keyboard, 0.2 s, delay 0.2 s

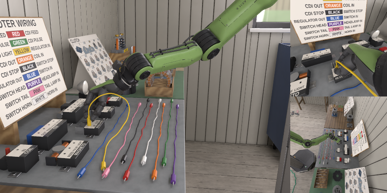R -176 300 815, -36 83 -42, -73 2 68, 9, tips 15 30 124, 15 64 125, 6 43 74, -10 40 66. Base. Camera 358, 0 28 96, 100 0 0

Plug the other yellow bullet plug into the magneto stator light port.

> d9 r28 w10 i1 e1 j2 x1
